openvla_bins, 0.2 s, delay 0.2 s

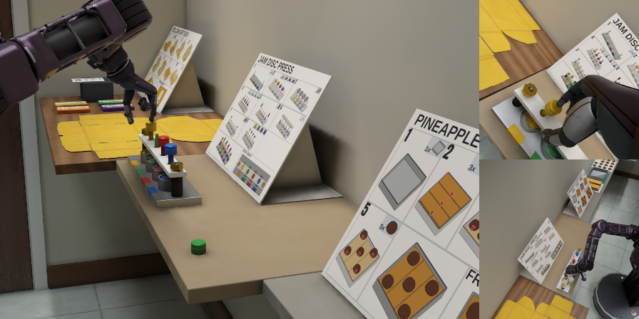R -233 -98 1566, -1 96 27, 83 -14 53, 25, tips 13 13 104, 13 65 105, 5 36 62, -9 34 53, -18 33 48. Base. Camera 463, 1 -96 -27

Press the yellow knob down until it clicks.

127 130 128 128 128 128 77 128 128 128 128 127 128 128 128 128 128 128 129 128 128 128 128 128 128
